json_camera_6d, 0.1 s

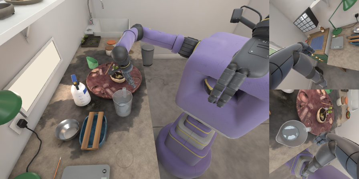R -14 -33 730, 49 81 33, -19 -27 94, 83, tips 17 -11 104, 26 92 107, 7 92 107. L 216 -5 315, -1 70 71, 68 -52 52, 83, tips 17 11 104, 26 -92 107, 7 -92 107. Camera 740, 1 -71 -71
{"right": {"position": [-0.014, -0.033, 0.730], "rotation": [-0.853, 0.522, -0.019, -0.189, -0.274, 0.943], "gripper": 0.083, "thumb": [0.017, -0.011, 0.104], "index": [0.026, 0.092, 0.107], "middle": [0.007, 0.092, 0.107]}, "left": {"position": [0.216, -0.005, 0.315], "rotation": [-0.736, -0.484, 0.472, 0.677, -0.518, 0.523], "gripper": 0.083, "thumb": [0.017, 0.011, 0.104], "index": [0.026, -0.092, 0.107], "middle": [0.007, -0.092, 0.107]}}

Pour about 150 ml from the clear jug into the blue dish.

{"right": {"position": [-0.022, -0.038, 0.738], "rotation": [-0.892, 0.450, 0.047, -0.123, -0.342, 0.932], "gripper": 0.083, "thumb": [0.017, -0.011, 0.104], "index": [0.026, 0.092, 0.107], "middle": [0.007, 0.092, 0.107]}, "left": {"position": [0.216, -0.006, 0.315], "rotation": [-0.736, -0.484, 0.473, 0.677, -0.518, 0.524], "gripper": 0.083, "thumb": [0.017, 0.011, 0.104], "index": [0.026, -0.092, 0.107], "middle": [0.007, -0.092, 0.107]}}
